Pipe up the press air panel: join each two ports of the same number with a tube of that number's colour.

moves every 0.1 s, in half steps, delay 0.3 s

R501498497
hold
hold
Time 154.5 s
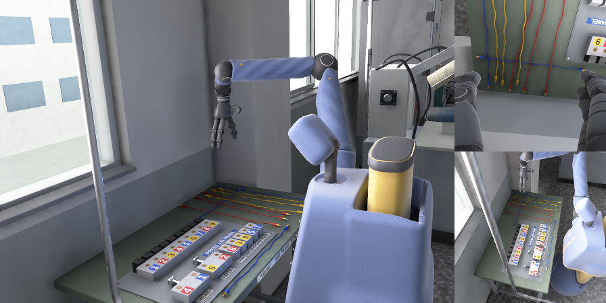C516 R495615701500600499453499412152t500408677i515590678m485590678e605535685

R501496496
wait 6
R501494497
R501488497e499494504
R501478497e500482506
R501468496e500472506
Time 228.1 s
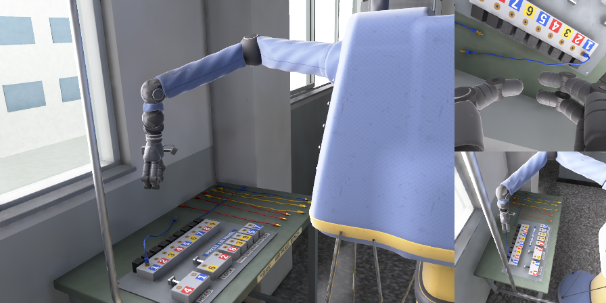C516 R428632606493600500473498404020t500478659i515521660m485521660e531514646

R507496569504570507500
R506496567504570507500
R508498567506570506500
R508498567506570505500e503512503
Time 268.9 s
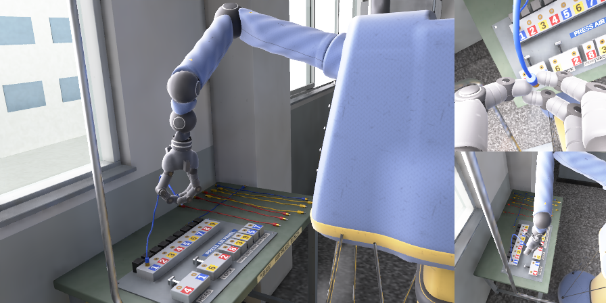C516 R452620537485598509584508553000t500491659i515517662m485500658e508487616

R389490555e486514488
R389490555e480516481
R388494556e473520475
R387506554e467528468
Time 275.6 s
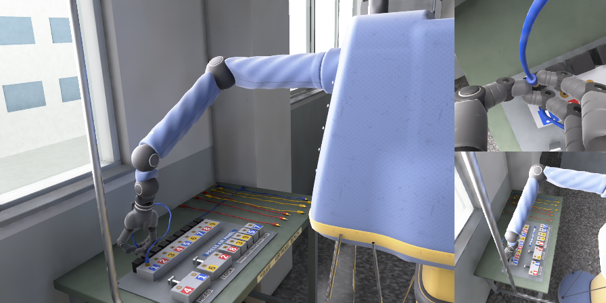C516 R414675559473595515583515554000t500491659i515517662m485499658e497530614

hold
hold
hold
R501474497e501480497
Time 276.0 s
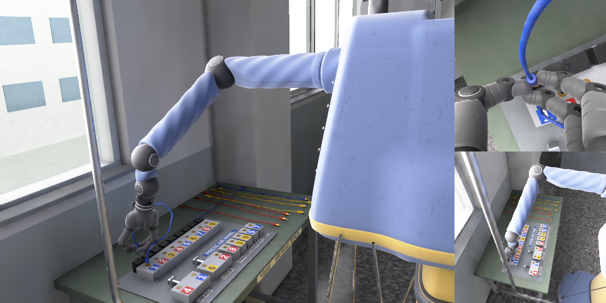C516 R414675559473595515583515554000t500491659i515517662m485499658e497530613

R501448497499500498500
R501418496498498494500t500512492i500486493m500495497
R503396495498498492500t500511493i500487493m500496497
R499376496496500493500t500512492i500486493m500495497
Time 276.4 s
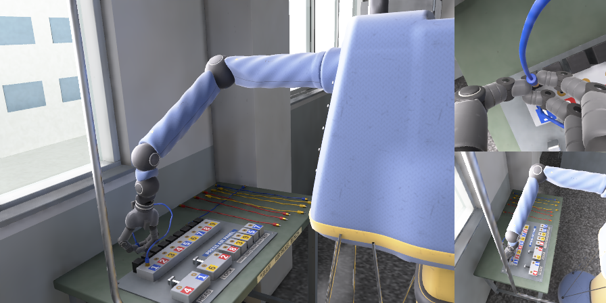C516 R414672559473595515583515553000t500491659i515517662m485499658e498525614

R501372496495500491500t500514490i500484491m500493495
R506370494495500491500t500516488i500482490m500492494e518422503
R515374489498500492500t500518487i500480489m500490493e522420504
R537378476498500492500t500520485i500479488m500488492e525426505
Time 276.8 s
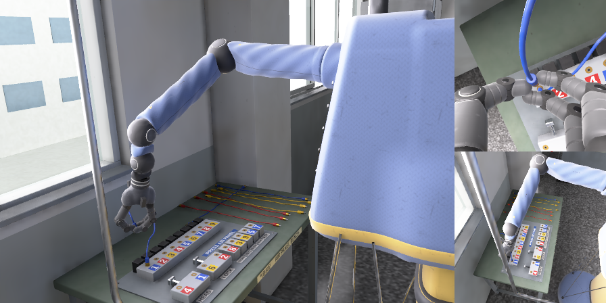C516 R415649559478597513583512554000t500491659i515517662m485499658e502509617

R558392463498500492500t500521484i500477487m500487491e528436508
R581418452498500494500e526450509
R599444442498500494500e524462509
R610466435e516474505
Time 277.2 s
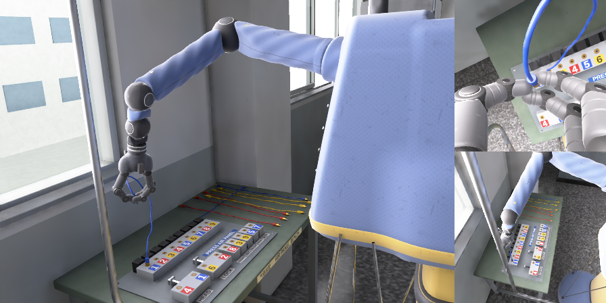C516 R421622556482598510584510554000t500492658i515517662m485499657e508492618

R615482433e509482501
R615492431e501490496
R613506433e492498488
R604534438503500501500e477514480
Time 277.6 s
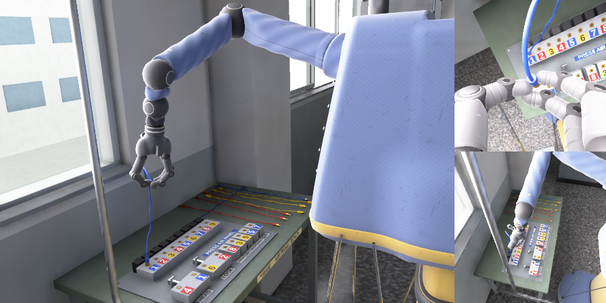C516 R443611544484598509584509554000t500492658i515517662m485498657e512484619

R588562447504500505500t500521484e461534470
R563592461507500508500
R539610477507500510500t500520485i500478488m500489492
R521618487508500512500t500517488i500480490m500491494
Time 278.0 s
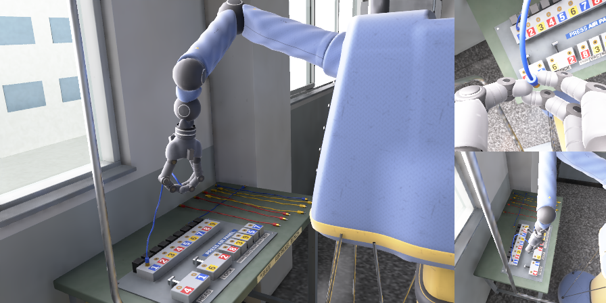C516 R466616531482598510584510554000t500492658i515517662m485498657e507486614

R514618491509500514500t500518487i500479489m500490494e447594456
R511616495509500514500t500520485i500478488m500488492e452594454
R509614495510500514500t500521484i500477487m500488491e458598452
R502606499512500513500e459594442
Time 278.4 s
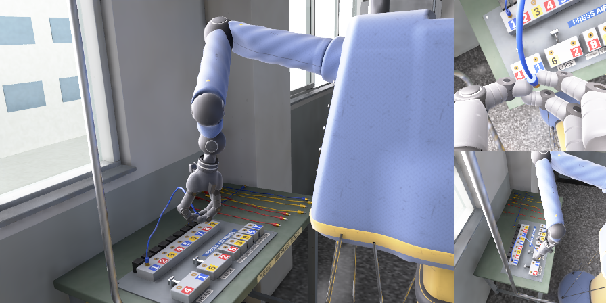C516 R473641527473595516583514554000t500492658i515517662m485499657e494505604

R491588505515500514500
R485564507514500512500
R487546506513500508500
R491522505
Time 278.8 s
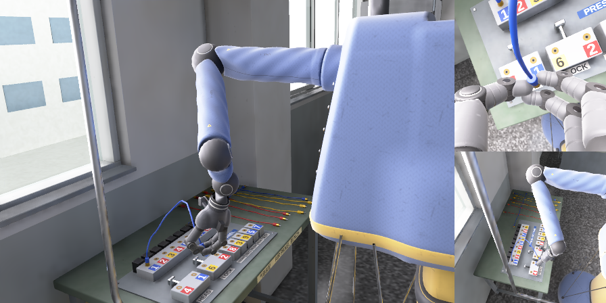C516 R474665527464590523581518556000t500492658i515517662m485499657e484525591

hold
R501498497501500502500t500520485i500478488m500489492
R501498497t500517488i500480490m500491494
Rt500514490i500483492m500493496
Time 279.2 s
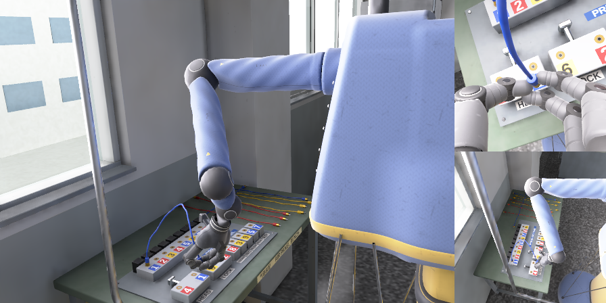C516 R471674529459587529580518557000t500492658i515517662m485499657e482531585

Rt500511493i500486494m500496498
Rt500510493i500487494m500497498
hold
hold
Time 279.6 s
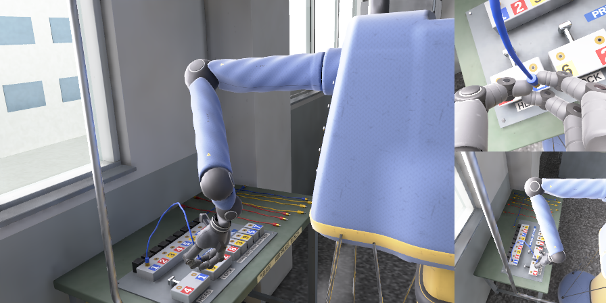C516 R471674529459586529580519557000t500492659i515517662m485499657e482531584

hold
hold
hold
R501484496
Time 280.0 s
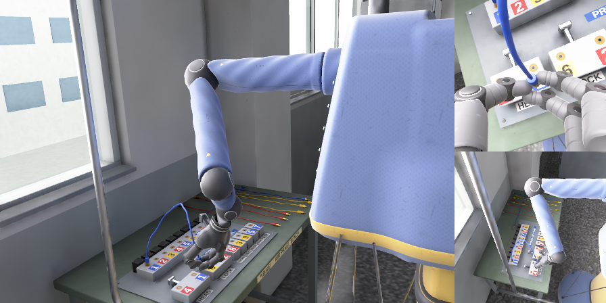C516 R471674529459586529580519557000t500492659i515517662m485500658e482531584

R501468496t500508494i500489494m500497498
R501452496499500496500t500507495i500489495m500498499
R503436495493500492500i500490495m500499499
R505412494490502486500e535422567
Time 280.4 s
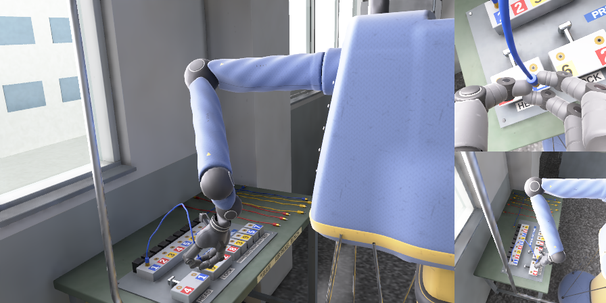C516 R471672528459586529580519557000t500492659i515517662m485500658e482528584

R506390494486502481500t500508495m500498499e550406579
R504380492483500480500t500509494i500489494m500497498e563404587
R502380493483500480500t500510493i500488494m500496498e569410587
R486380502483500480500i500487494e574418584
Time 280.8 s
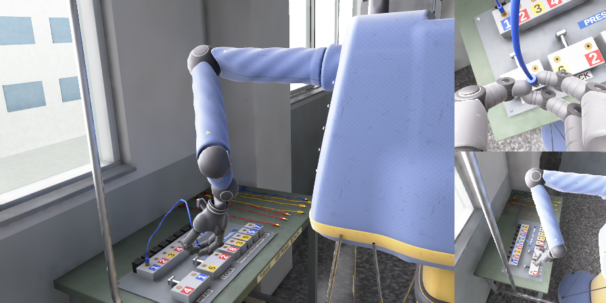C516 R472655528466591524582516556000t500491659i515517662m485500658e488511596

R464390511485500479500t500511492m500495497
R433418527489500485500
R408450541493500492500
R395474547e521498527
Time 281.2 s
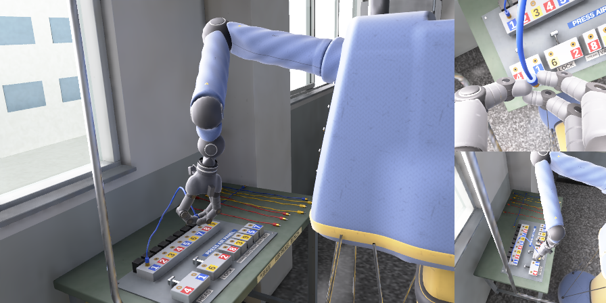C516 R470630528479597513584510554000t500491659i515517662m485500658e503493612

R394486550t500509493i500488494m500497498e508504512
R396490549t500508495i500489495m500498499e502508506
R394492550t500509494i500488495m500497499e496510501
R394490550t500510493i500487494m500496498e492510496
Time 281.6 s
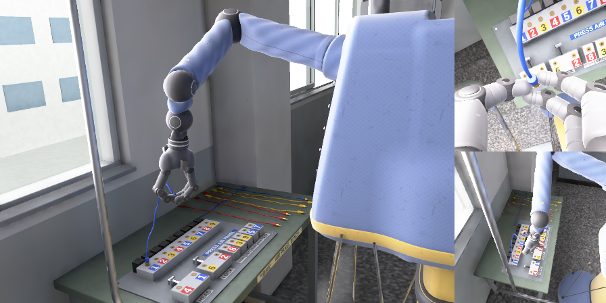C516 R450620538486599509584507554000t500491658i515517662m485500658e508491618

R393492552t500511493e485510486
R395492552e481512481
R394494550e476516476
R395506547501500504500e470524472
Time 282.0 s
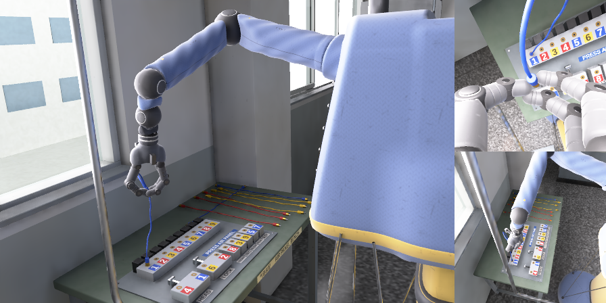C516 R426618549486599509584507554000t500491659i515517662m485500658e506492616

R401524545502500506500
R422560539505500509500
R448590527507500510500
R469610514508500512500
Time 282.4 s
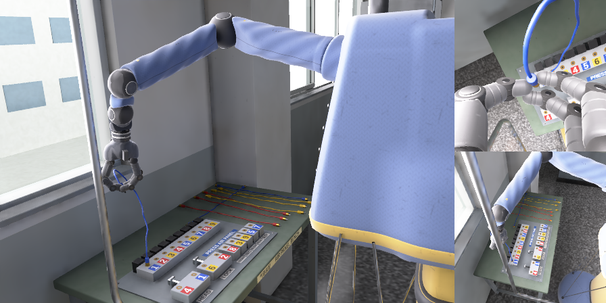C516 R402619561486599508584507553000t500491659i515517662m485500658e500497609

R487616506508500512500
R494620502508500512500e482580491
R496618499506500513500e484582490
R501616497506500513500e490584495
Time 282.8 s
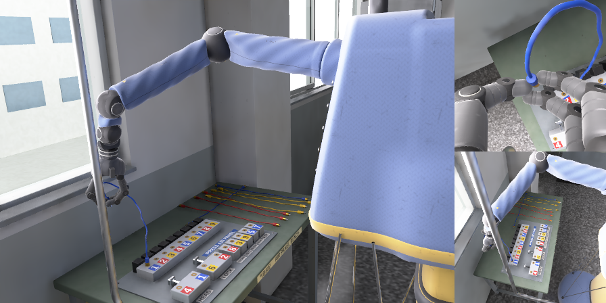C516 R391640567481597512584510554000t500491659i515517662m485500658e494512607

R511612495504500511500e492578496
R530584482498500507500e505560509
R547556471494500506500e517546526
R549532470493500504500t500509493i500488494m500497498e520530530
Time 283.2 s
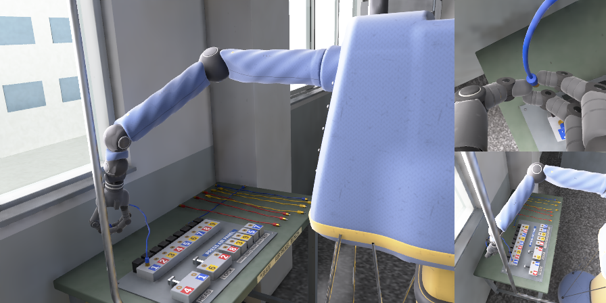C516 R390666568473595516583514554000t500491659i515517662m485500658e492528605

R540516473492500502500t500506496i500491496m500499500e512518519
R522506485t500505497i500492497m500500501
hold
Rt500506496m500499500
